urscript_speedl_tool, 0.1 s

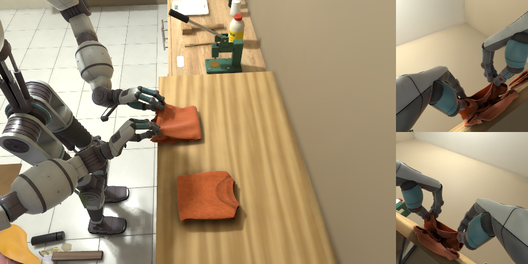R -159 863 659, 87 38 32, 34 -93 18, 0, tips 22 50 151, 28 69 154, 6 62 152. L -153 865 780, 91 37 -19, -35 93 12, 0, tips 21 -52 152, 29 -70 154, 6 -69 152. Base. Camera 922, 0 80 60, 100 0 0

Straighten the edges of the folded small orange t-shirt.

speedl(in_tool([0.008, -0.052, -0.004, -0.14, -0.03, -0.05]), a=5) # right
rq_move(255) # right
set_thumb([0.000, 0.000, 0.000]) # right
set_index([0.000, 0.000, 0.000]) # right
set_middle([0.000, 0.000, 0.000]) # right
speedl(in_tool([0.010, 0.046, -0.002, 0.14, -0.03, 0.06]), a=5) # left
rq_move(255) # left
set_thumb([0.000, 0.000, 0.000]) # left
set_index([0.000, 0.000, 0.000]) # left
set_middle([0.000, 0.000, 0.000]) # left
set_base([0.000, 0.000, 0.00])
